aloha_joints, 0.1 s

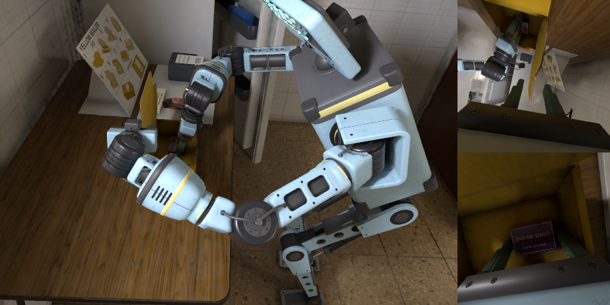R joints 112 16 -82 95 61 -91 74, 567 -21 770, 31 1 -95, 3 -100 0, 88. L joints 107 37 -47 68 125 -78 119, 646 166 975, 4 -94 -35, 100 4 0, 40. Torso joints 278. Base. Camera 447 940 1577, -4 -76 -65, -100 -2 8
[1.861, 0.648, -0.822, 1.192, 2.182, -1.366, 2.079, 0.36, 1.959, 0.279, -1.429, 1.651, 1.058, -1.584, 1.299, 0.80, 0.278, 0.000, 0.000, 0.000]

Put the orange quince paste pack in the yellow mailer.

[1.861, 0.649, -0.822, 1.192, 2.182, -1.366, 2.079, 0.36, 1.968, 0.279, -1.420, 1.654, 1.066, -1.594, 1.298, 0.80, 0.278, 0.000, 0.000, 0.000]
